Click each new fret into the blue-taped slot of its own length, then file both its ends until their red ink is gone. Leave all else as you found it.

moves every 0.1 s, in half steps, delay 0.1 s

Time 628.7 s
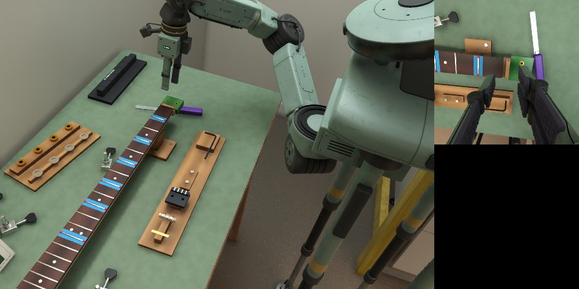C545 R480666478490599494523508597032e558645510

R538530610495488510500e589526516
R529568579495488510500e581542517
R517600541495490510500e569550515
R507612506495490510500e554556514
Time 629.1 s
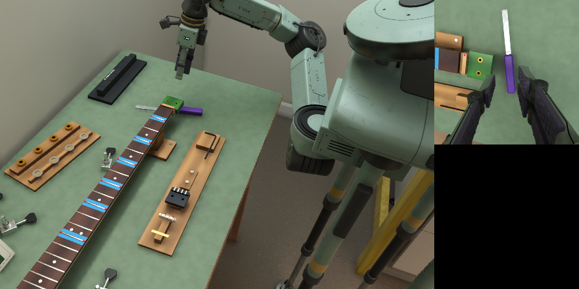C545 R487675497483598489514513598032e576651514

R503606490495490508500
R499580485496492508500
R498556488498496505500
R500528494
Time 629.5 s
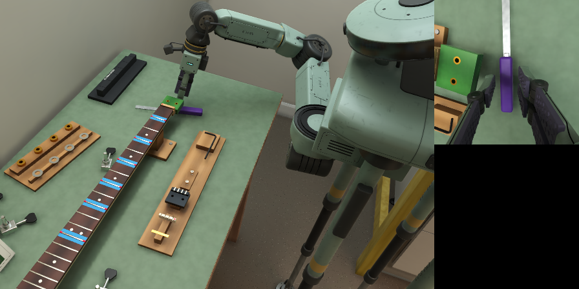C545 R487694495478596485507517598032e585663517

hold
R500500500
hold
R500502500
R502512499500498500500
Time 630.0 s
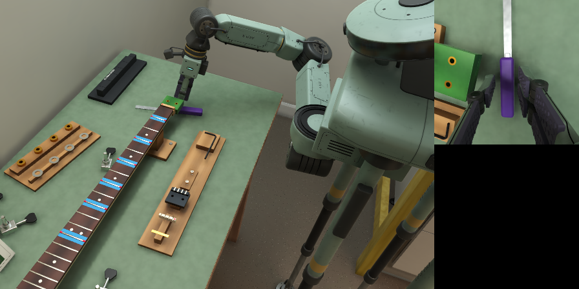C545 R487697495478596485507517598032e586666517

R504524499
R503528497500498500500
R501526496
R499520496
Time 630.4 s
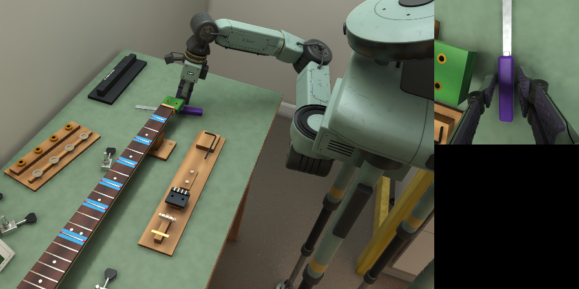C545 R488701494478596484506517598032e586668518

R499514498
R500508500
R500506500500500500468
hold
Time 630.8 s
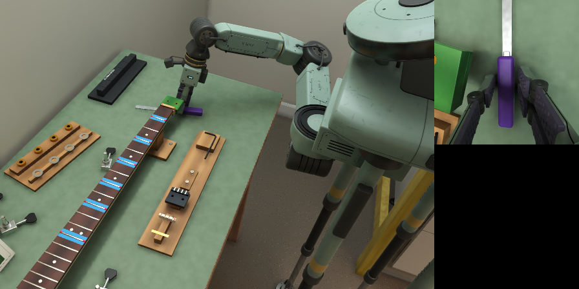C545 R488704494478596484506517598032e587669518

hold
hold
hold
hold
